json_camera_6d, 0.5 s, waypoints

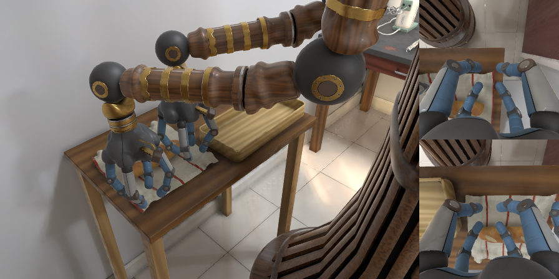R -54 23 971, 11 83 54, -99 7 10, 50, tips 0 -33 178, 36 0 178, 0 36 178, -35 0 178. L -155 126 844, 16 86 49, -5 50 -86, 52, tips 0 36 179, 36 0 179, 0 -36 179, -36 0 179. Base. Camera 679, -4 -79 -61
{"right": {"position": [-0.054, 0.023, 0.971], "rotation": [-0.041, 0.549, -0.835, -0.993, 0.071, 0.096], "gripper": 0.050, "thumb": [0.000, -0.033, 0.178], "index": [0.036, 0.000, 0.178], "middle": [0.000, 0.036, 0.178], "ring": [-0.035, 0.000, 0.178]}, "left": {"position": [-0.155, 0.126, 0.844], "rotation": [0.987, -0.113, -0.118, -0.045, 0.504, -0.863], "gripper": 0.052, "thumb": [0.000, 0.036, 0.179], "index": [0.036, 0.000, 0.179], "middle": [0.000, -0.036, 0.179], "ring": [-0.036, 0.000, 0.179]}, "base": [0.000, 0.000, 0.000]}

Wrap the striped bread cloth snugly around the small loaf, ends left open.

{"right": {"position": [0.006, 0.046, 0.974], "rotation": [-0.048, 0.506, -0.861, -0.987, 0.107, 0.119], "gripper": 0.052, "thumb": [0.000, -0.035, 0.179], "index": [0.036, 0.000, 0.179], "middle": [0.000, 0.036, 0.179], "ring": [-0.035, 0.000, 0.179]}, "left": {"position": [-0.143, 0.146, 0.874], "rotation": [0.986, -0.114, -0.119, -0.045, 0.508, -0.860], "gripper": 0.052, "thumb": [0.000, 0.036, 0.179], "index": [0.036, 0.000, 0.179], "middle": [0.000, -0.036, 0.179], "ring": [-0.035, 0.000, 0.180]}, "base": [0.000, 0.000, 0.000]}
